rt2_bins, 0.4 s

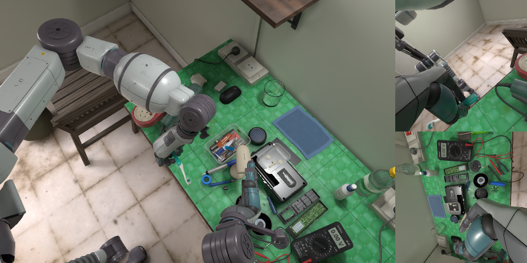R 649 -72 283, 70 71 -11, 7 -22 -97, 12, tips 22 35 153, 23 81 155, 9 55 93. L 520 155 127, 4 -6 -100, 99 -15 5, 7, tips 23 -44 153, 30 -72 154, 6 -71 154. Camera 446 -188 1019, 19 37 -91, 81 -58 -7

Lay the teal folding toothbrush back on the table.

0 128 128 128 128 128 128 229 128 128 128 128 128 128 128 128 128 125 127 66 137 129 115 255 128 128 128 128 128 128 128 128 128
